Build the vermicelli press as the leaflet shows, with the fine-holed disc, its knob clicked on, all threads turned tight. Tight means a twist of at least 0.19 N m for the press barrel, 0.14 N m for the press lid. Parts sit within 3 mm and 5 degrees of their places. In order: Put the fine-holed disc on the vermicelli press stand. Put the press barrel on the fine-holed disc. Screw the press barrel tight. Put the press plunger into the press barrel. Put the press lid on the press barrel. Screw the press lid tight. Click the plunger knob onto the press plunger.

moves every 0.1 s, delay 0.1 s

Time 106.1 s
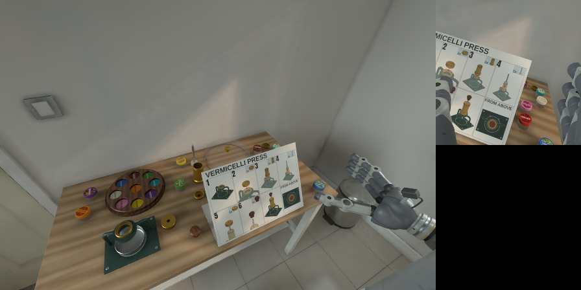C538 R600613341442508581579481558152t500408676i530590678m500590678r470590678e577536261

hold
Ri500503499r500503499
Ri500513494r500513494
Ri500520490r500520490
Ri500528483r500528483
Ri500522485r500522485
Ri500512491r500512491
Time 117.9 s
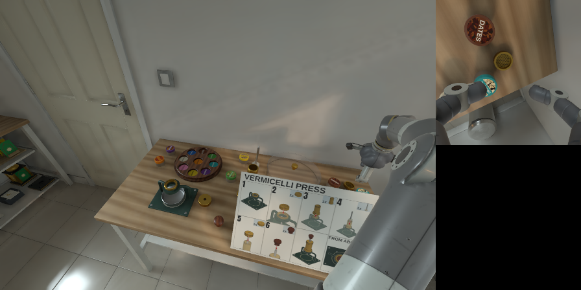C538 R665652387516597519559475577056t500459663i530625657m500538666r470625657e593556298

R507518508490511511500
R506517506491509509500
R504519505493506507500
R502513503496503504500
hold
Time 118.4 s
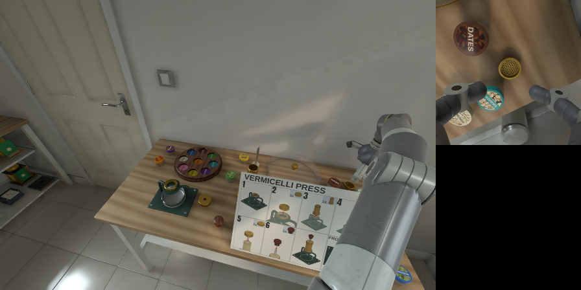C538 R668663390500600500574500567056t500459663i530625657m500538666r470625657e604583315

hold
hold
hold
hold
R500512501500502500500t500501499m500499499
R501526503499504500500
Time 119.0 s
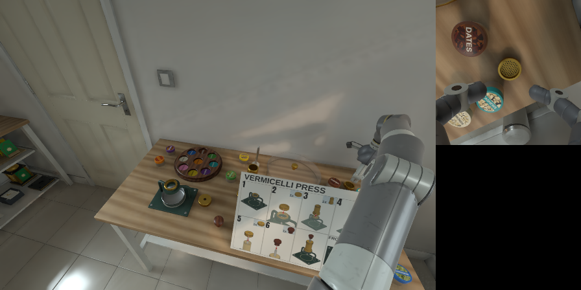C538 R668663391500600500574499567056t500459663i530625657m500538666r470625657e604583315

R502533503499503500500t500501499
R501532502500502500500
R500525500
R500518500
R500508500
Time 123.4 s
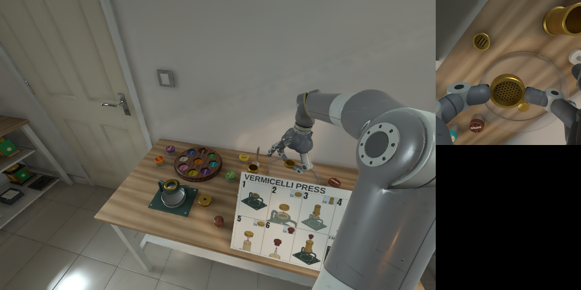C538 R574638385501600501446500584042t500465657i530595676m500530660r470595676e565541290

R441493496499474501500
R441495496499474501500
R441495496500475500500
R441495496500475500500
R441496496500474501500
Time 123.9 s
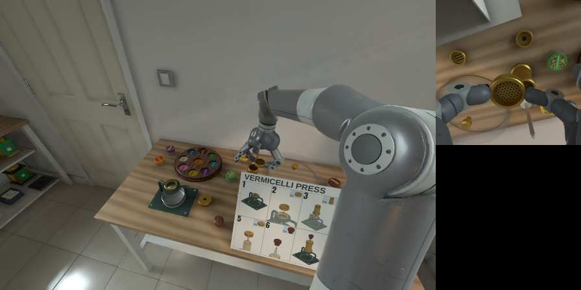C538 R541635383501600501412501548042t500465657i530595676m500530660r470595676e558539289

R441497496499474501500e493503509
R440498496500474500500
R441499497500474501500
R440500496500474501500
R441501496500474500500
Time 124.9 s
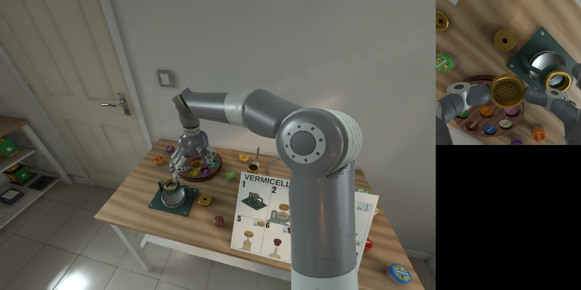C538 R474637378501600500414501449042t500465657i530595676m500530660r470595676e541549308

R446516497500476501500
R451520497500479501500
R466522497501485501500
R483520498501492501500
R495511499
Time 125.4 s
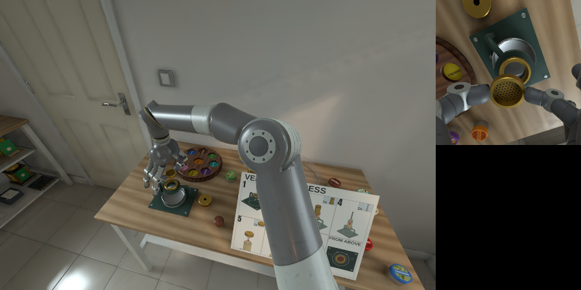C538 R452647376501600500436500424042t500465657i530595676m500530660r470595676e529560317

R499503501
hold
R501499500500500500500
R501499500
hold
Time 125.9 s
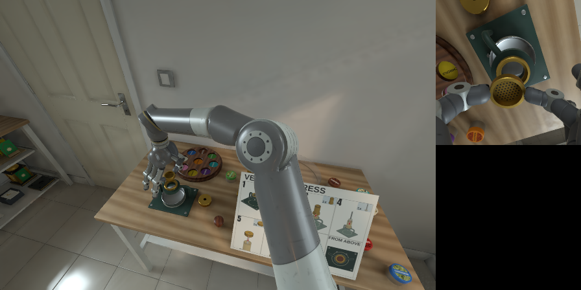C538 R451648376500600500436500423042t500465657i530595676m500530660r470595676e528560318

hold
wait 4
R501506495e505500502
R502513492
R501515493
R500514495500499501500
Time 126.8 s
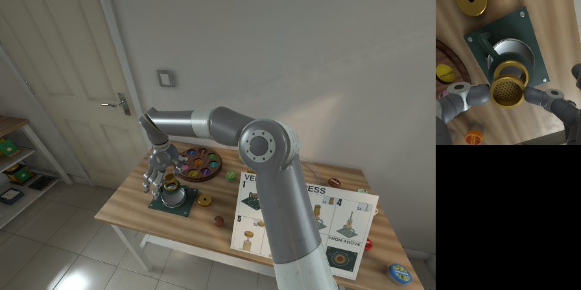C538 R452651374500600500436500423042t500465657i530595676m500530660r470595676e530560318

R500511497m500490497
R501507499
hold
hold
hold
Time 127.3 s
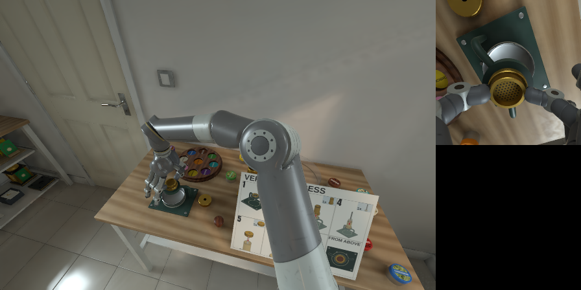C538 R452657373500600500436500423042t500466657i530595676m500530660r470595676e531561319

Rt500503499m500495499
Rt500500501m500499500
R500498500t500498500m500501500
R500496500t500497499m500502499
R500488499t500497500m500503500
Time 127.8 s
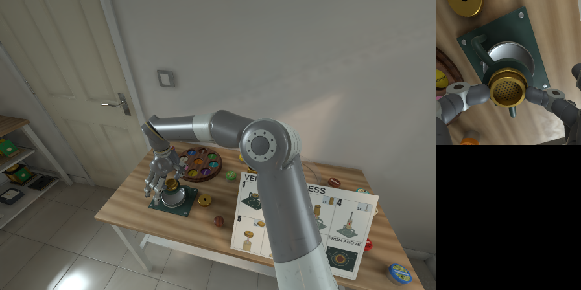C538 R452656373500600500436500423045t500464658i530595676m500532661r470595676e531561319

R500479499t500497503i500508496m500506504r500508496
R500476500i500517491m500505504r500517491
R500479500t500499503i500517491r500517491
R500487500i500516489r500516489
Ri500514489r500514489
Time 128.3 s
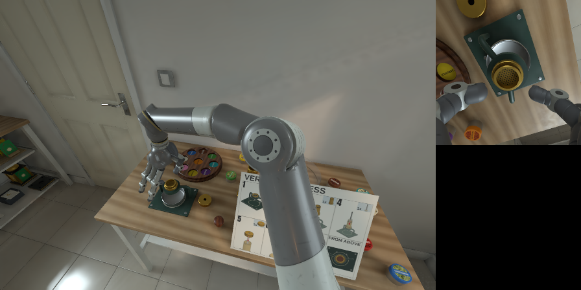C538 R452646373499600500436500423054t500461661i530611668m500537664r470611668e531558316

Ri500511491r500511491
Rt500500501
Rt500499501m500500501
Rt500493507i500497503m500507506r500497503
Rt500478514i500486511m500523514r500486511
Rt500461515i500474517m500537514r500474517
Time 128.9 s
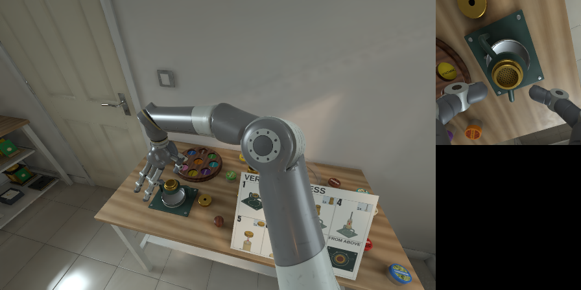C538 R452645373500600500436500423057t500459664i530623658m500539666r470623658e530558316

Rt500458508i500474516m500542507r500472516
Ri500480510m500526501r500480510
hold
Rt500492498i500495502m500506499r500496502
hold
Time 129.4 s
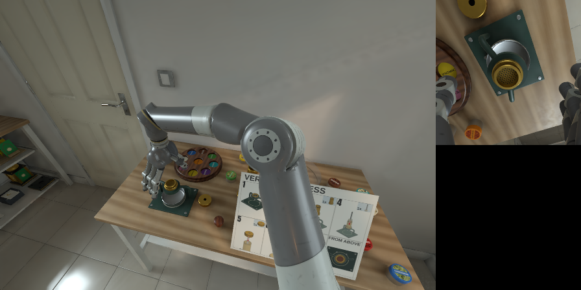C538 R452645373500600500436500423150t500412677i530592677m500586679r470592677e530558316

hold
R507489501503500502500t500503500i500495500m500496500r500495500
R514478503507500504500t500512500i500488500m500488500r500488500
R522473504512500508500i500488500m500488500r500488500
R527476505516500511500t500510499i500489499m500489499r500489499
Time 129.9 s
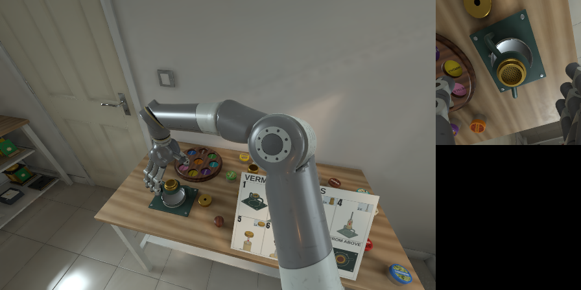C538 R455641374497600505436502423149t500413677i530585678m500585679r470585679e535553312

R530479505517500511500t500507500i500489500m500489500r500489500
R530481505517500509500t500506500i500488500m500489500r500489500
R529483505516500508500t500506500i500488500m500488500r500488500
R531484506516501507500t500507499i500488500m500489500r500488500e503480442
R535485508515501505500t500508499i500488500m500488500r500488500e490484442
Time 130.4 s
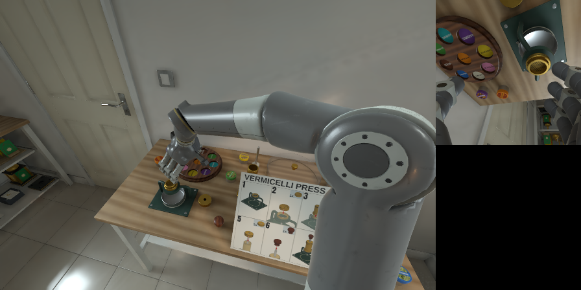C538 R472628378478590538434515426115t500426676i530564678m500565678r470564678e550534278

R536484509514501503500t500508500i500488500m500488500r500488500e484488447
R539484511513501502500t500509500i500488500m500488500r500488500
R548483513509502498500t500510500i500495500m500495500r500495500
R555484515506503495500t500511500i500495500m500495500r500495500
R557487516504503494500t500511500
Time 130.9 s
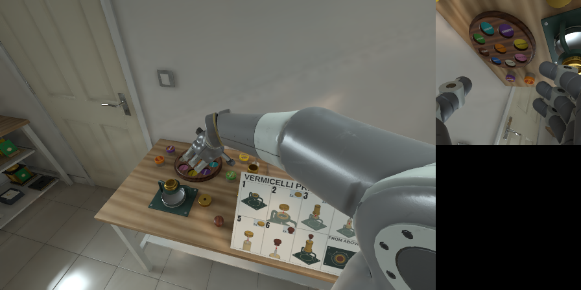C538 R492620384477578558432529432090t500437676i530550678m500550678r470550678e542531258

R558491516501503492500t500511500m500497500
R558496516494502491500t500501500i500498500r500498500
R556501517488502491500t500501500i500499500r500499500
R550509517482502492500t500501500
R544515515478502493500t500507500i500497500m500497500r500497500
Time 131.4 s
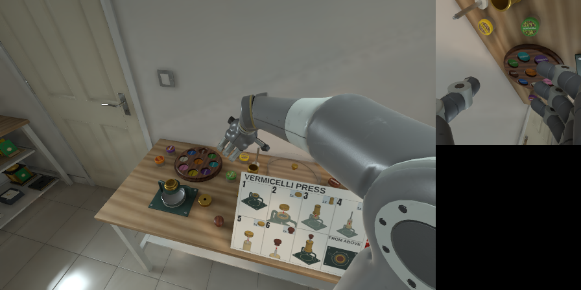C538 R524616393490584554435535433078t500446676i530547678m500547678r470547678e547531262

R537522514477501494500t500505500i500499500m500499500r500499500
R531528512476501496500i500498500m500497500r500498500e527526563
R525536511477501497500i500501500m500501500r500501500
R519546509481500498500
R513548505486500499500
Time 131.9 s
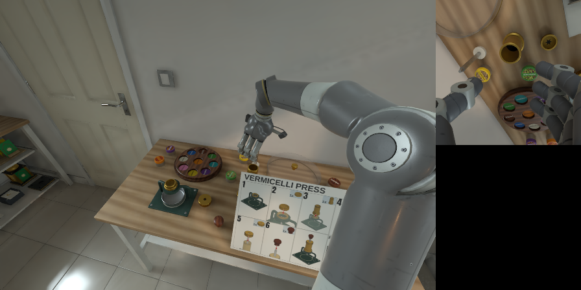C538 R546632399499599510436508424071t500451676i530545678m500546678r470546678e567546300

R506537502493501499500
R501523501498501499500
R500510500
hold
R500500500500500500500
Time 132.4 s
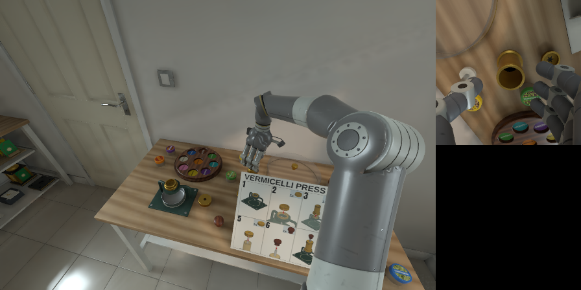C538 R548647400500600500436500424072t500451676i530546678m500546678r470546678e568551307

hold
R500500500
R499503499t500505500i500495500m500495500r500495500
R496513499500499500500
R494523500t500505500m500495500
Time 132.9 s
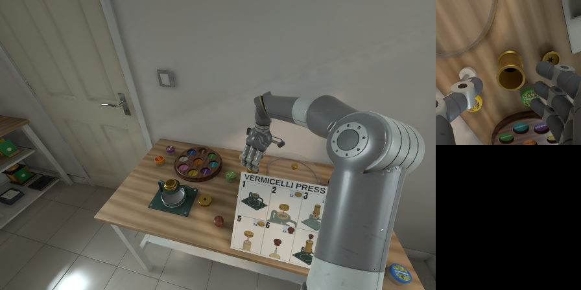C538 R548647400500600500435500424071t500452676i530545678m500546678r470545678e568551307

R496527500t500505499
R499525500t500502500
R500519500
R499512500
hold
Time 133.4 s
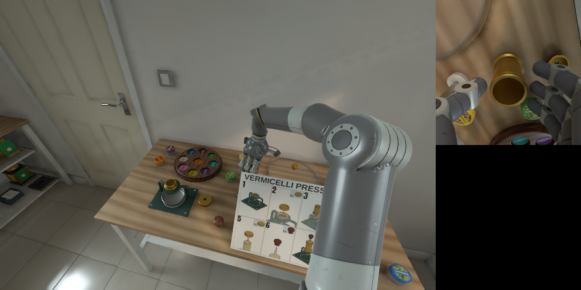C538 R547661400500600500436500423061t500457676i530541678m500541678r470541678e569555311

R500501500
hold
hold
Rt500507500i500493500m500493500r500493500
Rt500512500i500488500m500488500r500488500
Rt500512500i500488500m500488500r500488500
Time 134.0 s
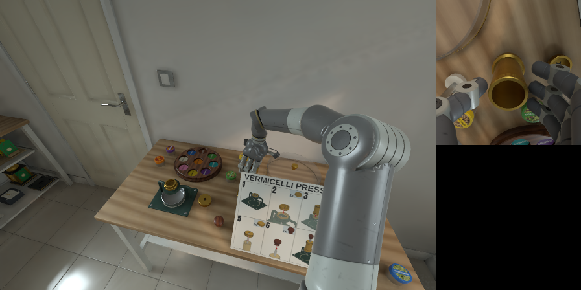C538 R546661400500600500436500423055t500460676i530538678m500538678r470538678e569555312

Rt500513500i500488500m500487500r500488500
Rt500507498i500499499m500496498r500499499
Rt500515495i500497498m500491497r500497498
Rt500524491i500494497m500486495r500494497
Rm500484496
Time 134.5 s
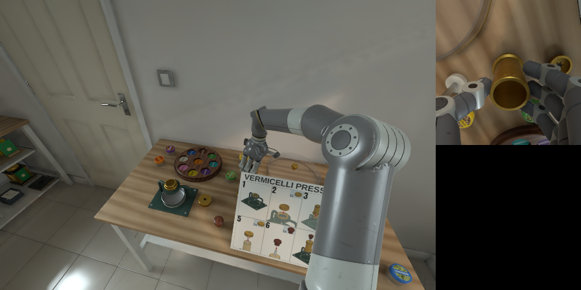C538 R547661400500600500436500423046t500467676i530527677m500536679r470527677e569555311

Rt500522492i500492498m500478495r500492498
Rt500520493m500474494r500493498
hold
Ri500497500r500495499
hold
R499495500
R499483499
R495469499500498500500
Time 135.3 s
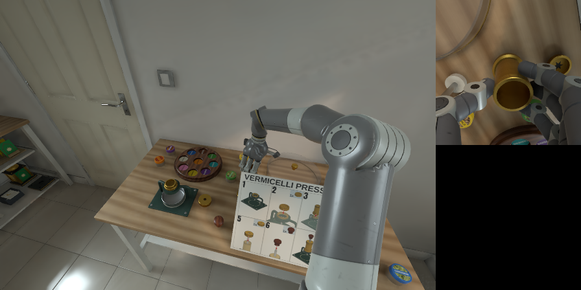C538 R546660400500600500436500423045t500470675i530521676m500538679r470523676e569554310

R484456495500494500500
R471454492500490500500
R460460489500487500500
R453467488500485500500
R450473487500484500500
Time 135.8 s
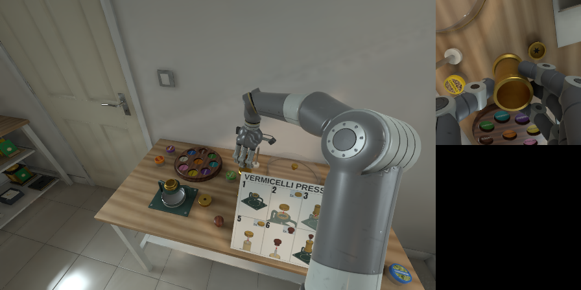C538 R534641397500600500448500415045t500470675i530521676m500538679r470523676e563549305

R448476485500483500500
R448480485499482500500
R447483486499482500500e486501504
R446485486500482501500e486503506
R446487484500482501500
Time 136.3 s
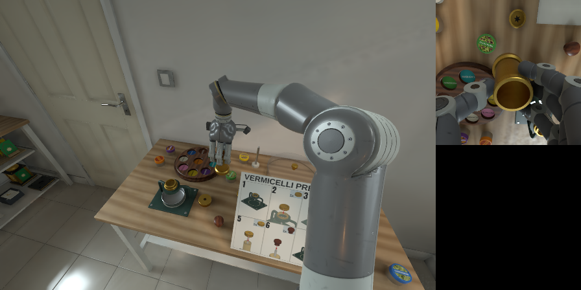C538 R505629389501600500479500402045t500470675i530521676m500538679r470523676e554547304

R445489484500482500500
R445492485500482500500
R448495486500483500500
R453497487500484501500e488516520
R461499489500487501500e498521526
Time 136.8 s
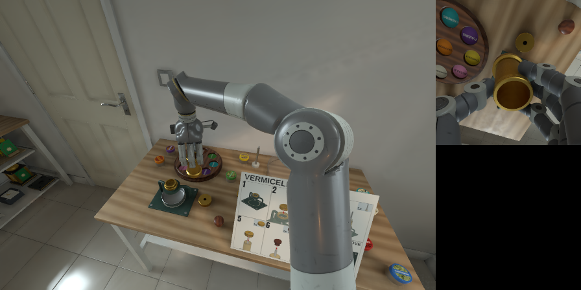C538 R472624380501600500517500401045t500470675i530521676m500538679r470523676e542552311

R471502492500490501500e500522526
R473503492500491500500t500519494i500497498m500473492e500528529
R475505493500492500500e499532530
R481511496500494501500e497524520
R488512496500495501500
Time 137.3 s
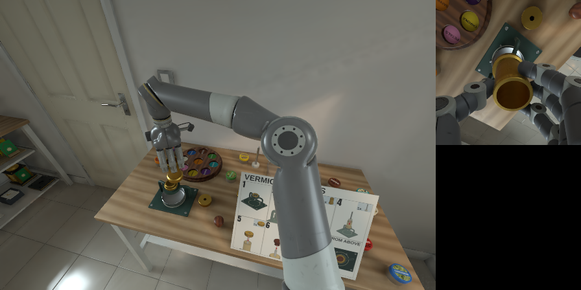C538 R457626375501600500534500406045t500470675i530521675m500538679r470522676e541564324

R494506496
R498500498
hold
hold
R498503500498501500500e497507506
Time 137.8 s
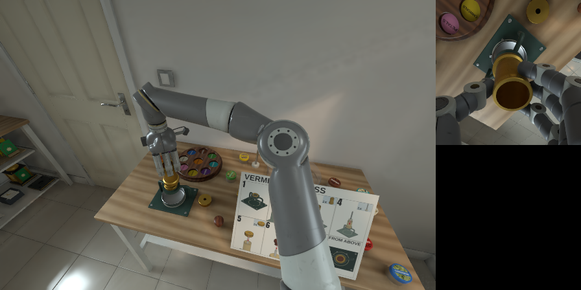C538 R454630374500600500538500407045t500470675i530521675m500538679r470522676e540567326

R498504500497501500500
hold
hold
hold
hold
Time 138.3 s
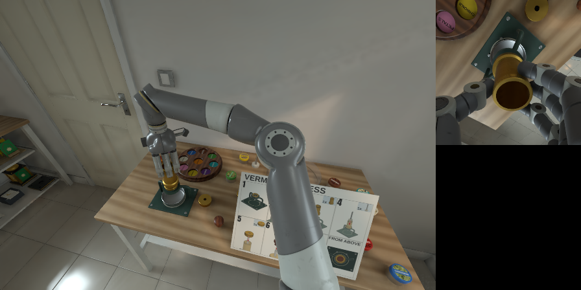C538 R453632374500600498537498407045t500470675i530521675m500538679r470522676e539570328

R499500501499511499500
R499500502497520498500
R499500502497515499500
hold
hold
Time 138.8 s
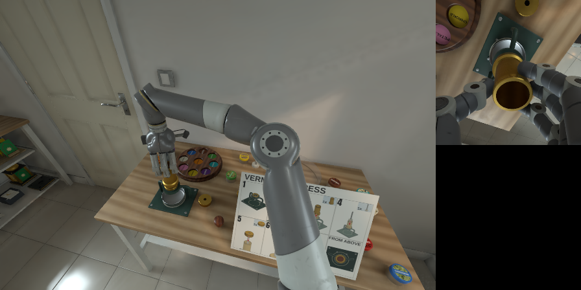C538 R453632375501600494517494402045t500470675i530521675m500538679r470522676e537571328

hold
hold
hold
R499503499
R499508498
R499509498
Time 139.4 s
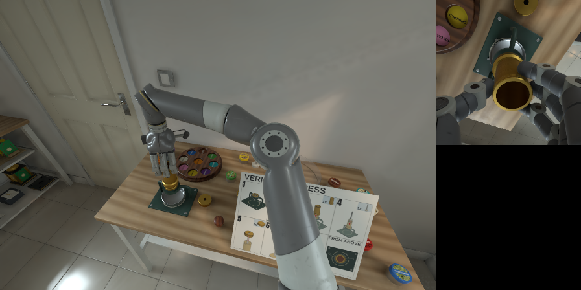C538 R452634375501600494518494402045t500470675i530521675m500538679r470522676e537571329

R500505499
R500502500
hold
R501498500
hold
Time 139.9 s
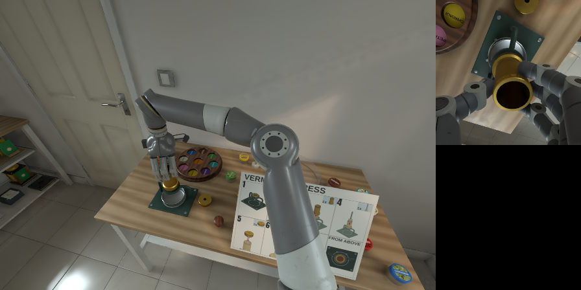C538 R452636375501600495518495402045t500470675i530521675m500538679r470522676e537572329

hold
R500499500
R500500500
hold
R501501500
R501502500t500519495i500498500r500495498
R500498500
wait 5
R501499500500508500500
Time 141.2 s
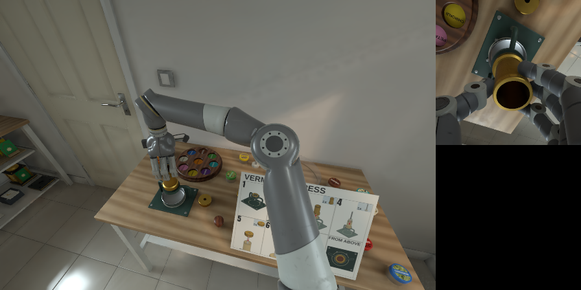C538 R452636375501600495518495402045t500470676i530521676m500538679r470522676e537572329

R501499500500518500500
R502499499499527500500
R502499499499535500500
R502499498500542500500e504487490
R502500498500546500500e497474479
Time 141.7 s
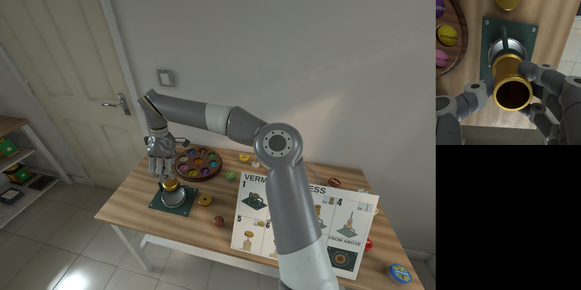C538 R453636374498600495470495405045t500470676i530521676m500538679r470522676e539568327

R502500497499548500500e490468471
R502500497499549500500e485468467
R501500497500549501500e484473468
R501500496500548501500
R500500496500547500500
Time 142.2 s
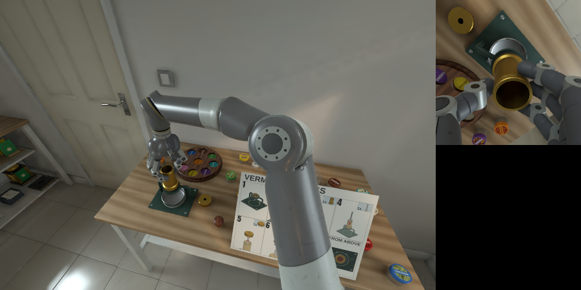C538 R453636374495600499406495467045t500470676i530520676m500538679r470522676e532553312

R499500496500547500500t500518495i500499500
R499500496500547500500
R499500497500547500500
R498500497500547500500
R498500497500547500500
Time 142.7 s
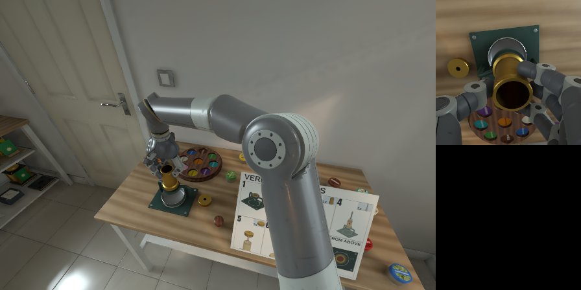C538 R453636372496600503412495546045t500470676i530521676m500538679r470522676e529550306

R497500498501547500500
R497500498501548500500
R497500499501549500500
R497500499500550500500t500517495r500497499
R497500500500542500500
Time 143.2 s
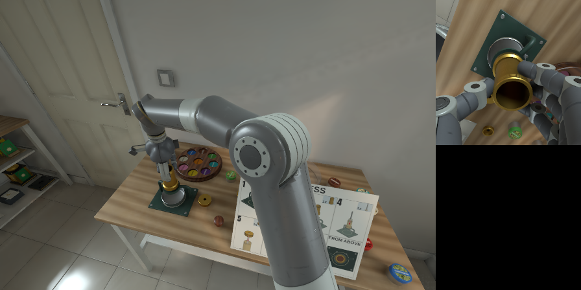C538 R452636372500600506484494599045t500470676i530520676m500538679r470522676e523549302

R498500500501528500500t500516495
R498500500501519500500
R498500500500516499500
R498500500500516499500
R498500500501516500500
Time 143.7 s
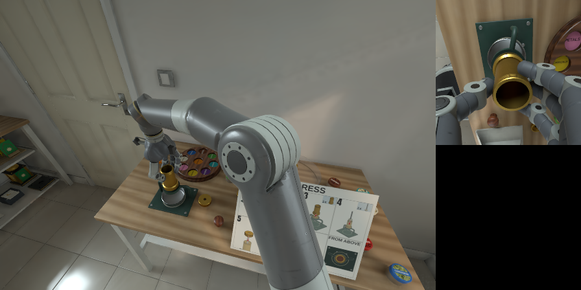C538 R451636372502600505539495592045t500470676i530520676m500538679r470522676e519549301

R499500500501516500500
R499500500500516499500
R498500500500516499500
R499500500500516500500
R499500500500516500500
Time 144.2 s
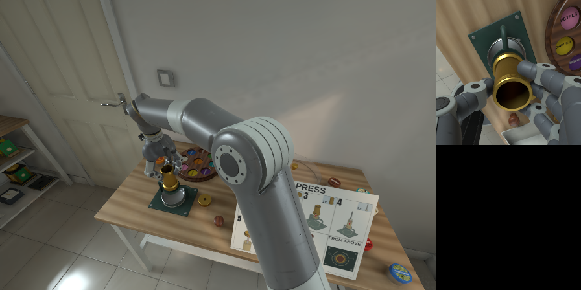C538 R451636372504600504566495575045t500470676i530521676m500538679r470522676e517550301

R499500501500516499500
R499500501501524499500
R499500502501537499500
R499500502500546499500e492505503
R499500503500549499500
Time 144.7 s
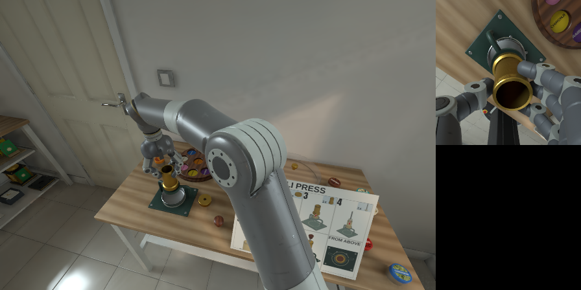C538 R451636373505600501596495529045t500470676i530521676m500538679r470522676e513552301

R500500503500550499500
R501500502500550499500
R501500502500549499500
R502500502500549499500
R502500501500549499500
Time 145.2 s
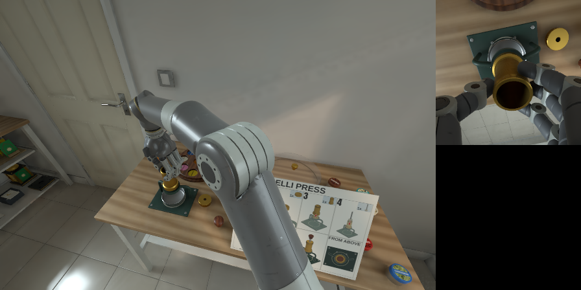C538 R451637374504600497584495446045t500470676i530521676m500538679r470522676e510553301

R502500501500549499500
R502501500500541499500
R502501500499526500500e484501488
R501501500499516500500e474504483
R501501500500513499500e472507482
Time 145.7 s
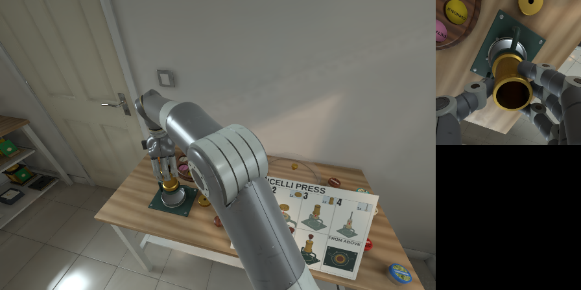C538 R452637375500600495518495402045t500470676i530521676m500538679r470522676e502553295

R501501500500513499500e473509484
R501500500499510500500e479508489
R501500500499504500500
hold
R500500500
